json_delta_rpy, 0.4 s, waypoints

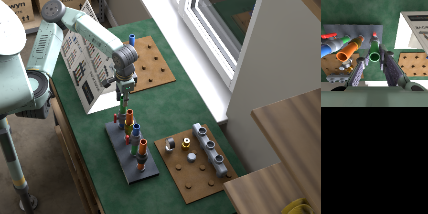R 565 -39 950, 1 0 -100, 2 100 0, 24. Base. Camera 121 -1113 2431, 30 53 -79, 91 -40 8

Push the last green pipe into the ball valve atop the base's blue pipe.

{"arm": {"position": {"x": -0.1, "y": 0.0, "z": -1.7}, "rotation": {"roll": 0.1, "pitch": 0.0, "yaw": 0.0}, "grip": 0.32}, "base": {"forward": -0.2, "left": 0.2, "turn_left": 0.0}}
